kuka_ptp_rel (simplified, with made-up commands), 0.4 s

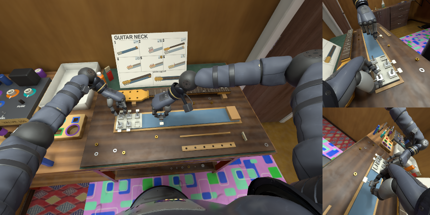R joints 87 39 -112 103 104 -34 -35, 465 -64 949, -1 0 -100, 8 100 0, 7, tips 15 31 124, 15 61 125, 7 45 63, -10 42 56, -22 41 51. L joints 56 20 -52 49 93 -94 -65, 535 134 912, -40 2 -91, 5 100 0, 12, tips 15 -28 124, 15 -66 125, 7 -44 65, -10 -42 58, -22 -42 52. Torso joints 788. Base. Head -9 54. Camera 123 -12 1491, 58 -9 -81, -16 -99 0

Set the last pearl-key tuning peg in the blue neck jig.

R: PTP_REL {A1 -2.82, A2 -16.18, A3 -0.43, A4 -10.31, A5 -4.52, A6 3.28, A7 9.66}
R: GRIP(0.0)
L: PTP_REL {A1 -3.58, A2 12.14, A3 3.86, A4 21.65, A5 1.75, A6 0.95, A7 6.25}
L: GRIP(15.6)
L: SET_thumb({thumb_x -0.1, thumb_y 2.8, thumb_z 0.0})
L: SET_index({index_x 0.0, index_y -1.8, index_z 0.0})
L: SET_middle({middle_x -0.2, middle_y 0.3, middle_z 8.4})
L: SET_ring({ring_x 0.1, ring_y 1.0, ring_z 3.5})
L: SET_little({little_x 0.6, little_y 3.7, little_z 5.0})
